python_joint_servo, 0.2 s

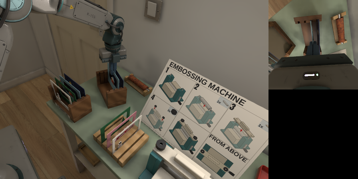R joints -32 36 -24 85 16 62 112, 606 161 146, 0 0 -100, 96 -28 0, 1. Torso joints 463. Camera 226 -351 608, 54 51 -66, 74 -67 8
arm.servo_j([-0.559, 0.631, -0.412, 1.481, 0.273, 1.087, 1.946])
arm.gripper.move(0.001)
torso.move(0.463)

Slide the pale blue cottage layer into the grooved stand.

arm.servo_j([-0.552, 0.644, -0.406, 1.496, 0.283, 1.058, 1.937])
arm.gripper.move(0.000)
